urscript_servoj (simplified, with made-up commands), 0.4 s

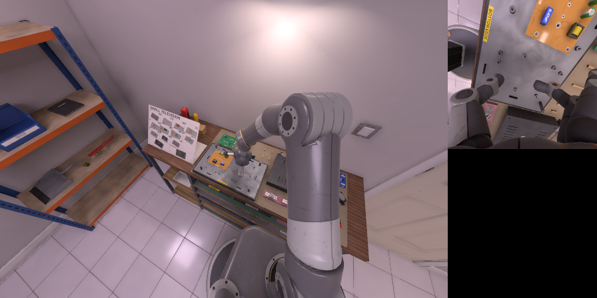R joints -32 38 8 110 -20 35 18, 472 324 957, 4 2 -100, 94 35 4, 58, tips 0 -50 175, 30 125 157, 0 31 160, -30 125 157. Torso joints 880. Base. Head 28 52. Camera 7 192 1742, 54 29 -79, 47 -88 0
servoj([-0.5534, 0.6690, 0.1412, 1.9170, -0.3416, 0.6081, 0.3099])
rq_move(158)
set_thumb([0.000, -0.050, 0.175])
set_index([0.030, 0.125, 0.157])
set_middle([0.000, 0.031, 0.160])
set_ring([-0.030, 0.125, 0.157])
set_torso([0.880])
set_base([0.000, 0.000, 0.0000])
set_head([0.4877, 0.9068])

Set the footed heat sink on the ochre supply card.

servoj([-0.6210, 0.6054, -0.0093, 2.0415, -0.2026, 0.5348, 0.6861])
rq_move(193)
set_thumb([0.000, -0.032, 0.158])
set_middle([0.000, 0.027, 0.160])
set_base([0.000, 0.000, 0.0002])
set_head([0.4853, 0.9066])
